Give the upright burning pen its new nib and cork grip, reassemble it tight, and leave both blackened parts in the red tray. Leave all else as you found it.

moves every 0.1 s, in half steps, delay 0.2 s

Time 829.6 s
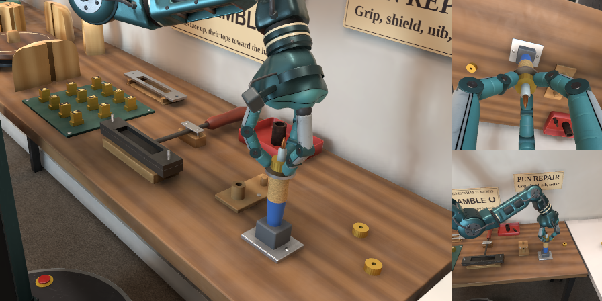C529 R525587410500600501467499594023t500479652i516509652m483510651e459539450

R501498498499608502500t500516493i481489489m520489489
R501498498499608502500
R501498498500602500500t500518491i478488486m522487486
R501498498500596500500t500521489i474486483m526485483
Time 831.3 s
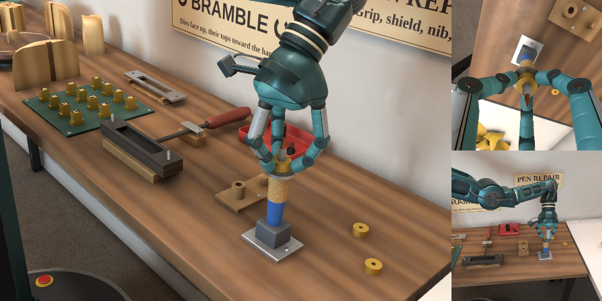C529 R525587409500600501576500565028t500477652i519511653m481511652e478518443

R497500501500396500500t500501500i502501500m499501500
R498500499500396500500t500500501
R498500499501396498500t500499501m498501501
R500500500501398498500
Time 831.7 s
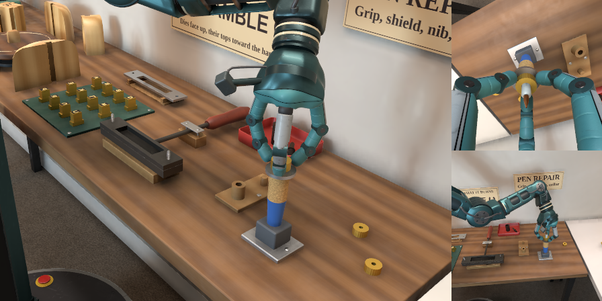C529 R525587410500600501511499599030t500477651i520512652m480512652e467533449

R500500500498426499500t500499500
R498500499498466499500
R500500500
hold
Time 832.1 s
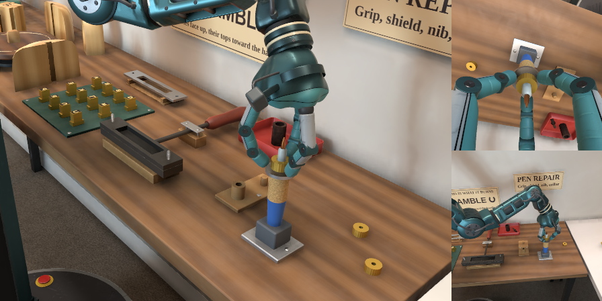C529 R525586409500600500452500588033t500475652i521512652m479512652e457540450

R500500500
hold
Rt500504500i497499500m503498500
R500500500500502500500t500505500i497498500m504497500
hold
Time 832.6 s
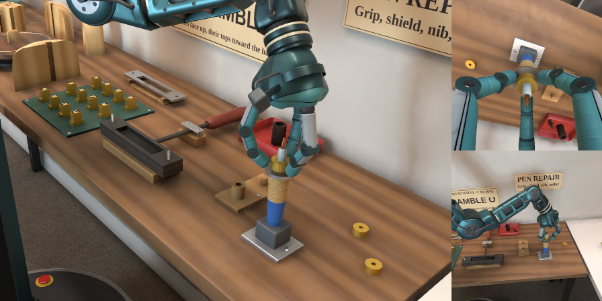C529 R525586409500600500451500587033t500475652i521512652m479512652e456540450

Rt500505500i496498500m505497500
R499500502500504500500t500499500i496498500m501500500
R499500502500514500500t500502499i498499499m503498498
R500500500500532500500t500511495i487493493m514492492
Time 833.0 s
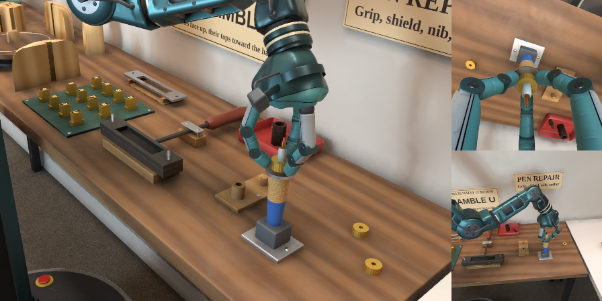C529 R525586409500600500452500587026t500479653i519511652m482511653e457540450

R500500500502564501500t500521490i478487486m524486485
R500500500500590500500t500521489i477487485m525485484
R500500500499600502500t500522488i476486484m526485483
R500498500499602502500t500523487i474485482m527484481
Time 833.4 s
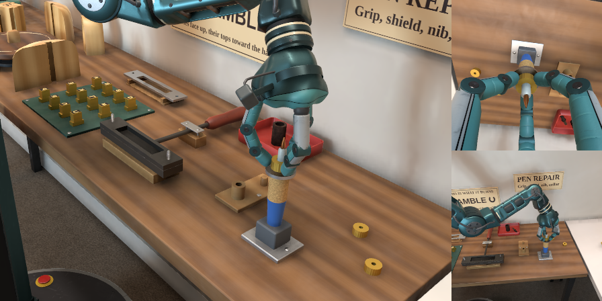C529 R525587410500600501475499597023t500480652i517510652m483510652e460538450

R498498499499604502500m527484482
R499498502500604500500i474485483
R500498500500604500500
R499498502500592500500
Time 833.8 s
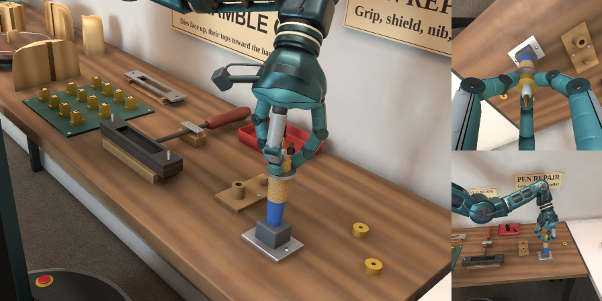C529 R525587410500600500546500589022t500481652i517510651m484509652e471529448

R499500502500466500500
hold
hold
hold
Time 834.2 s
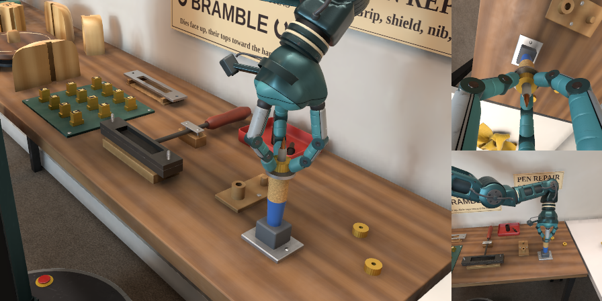C529 R525587409500600501577499563022t500480652i517510651m484509652e477520444

hold
Rt500514494i486491492m516490491
Rt500502500i499499500m502499500
Rt500499500i501500500m499500500
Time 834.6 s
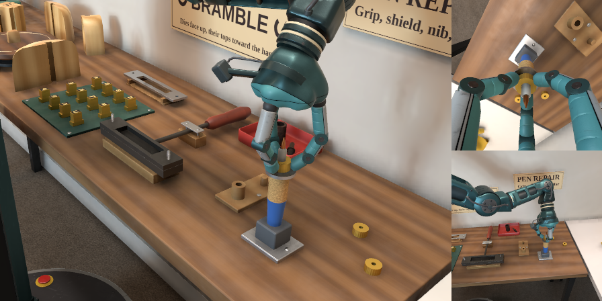C529 R525587410500600500565500576022t500480652i516509651m483510652e475524446

Rt500499499i501501500m499501500
Rt500499499i502501499m499501499
Rt500498499m498501499
Rt500492500i508504500m492505500
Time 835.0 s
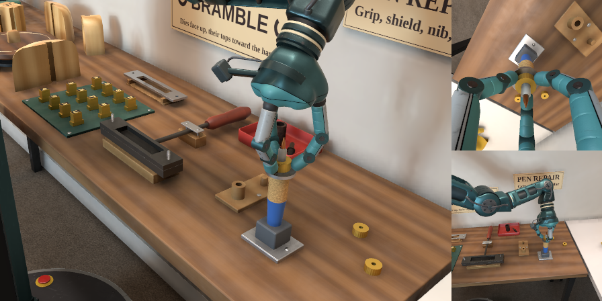C529 R525587410500600500565500576027t500477652i518510652m481511653e475524446

Rt500486500i512507501m487507500
Rt500483500i516509501m484509500
Rt500482501i517510501m484509500
Rm488507500
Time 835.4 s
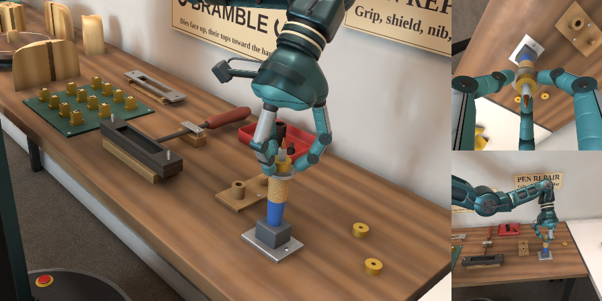C529 R525587410500600500565500576041t500470652i524514652m475514652e475524446

Rt500493500i508505500
hold
hold
hold
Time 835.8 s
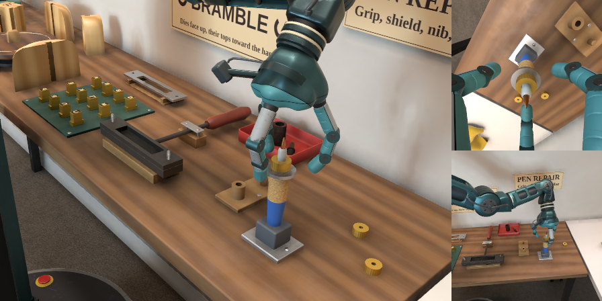C529 R525587410500600500565500576077t500453653i540523653m460523652e475524446

hold
R500490500500496500500
R500470500500486500500
R500444500500472500500
R499420502500454500500
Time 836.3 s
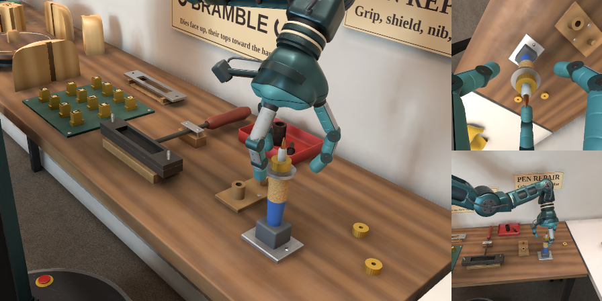C529 R525586410500600500564500577080t500452652i542524652m459524652e474525446

R490408507500440500500
R472412514500432500500
R451428522499430502500
R431452533499434502500
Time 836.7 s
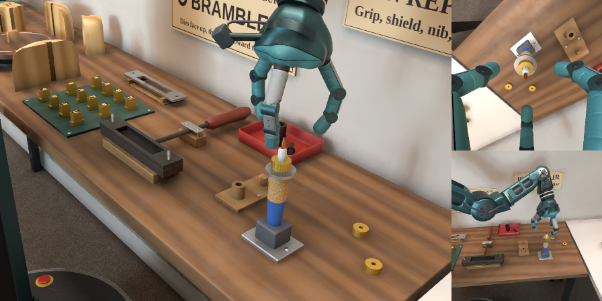C529 R525571410501600500538499593080t500452652i542524652m459524652e471529448

R428472534500446500500
R441488529500464500500
R464496517500480500500
R485502509
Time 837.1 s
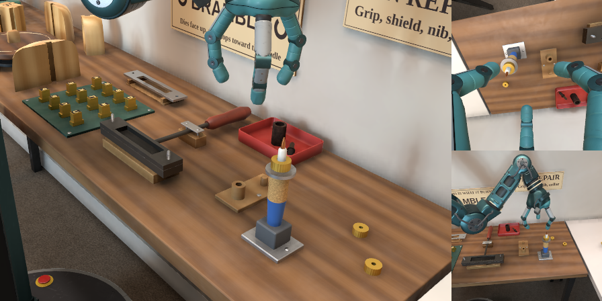C529 R512559416500600500492500600080t500452652i542524652m459524652e459539452

R497502501501498503500
hold
hold
hold
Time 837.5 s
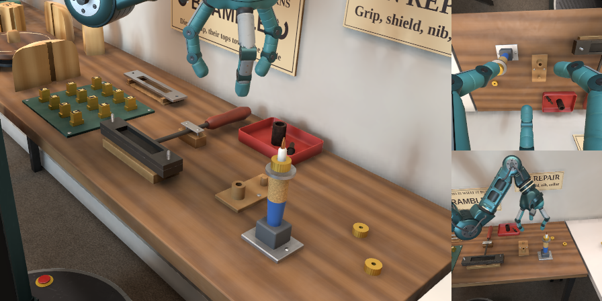C529 R507559419500600500483500599080t500452652i542524652m459524652e455542454

hold
hold
hold
hold
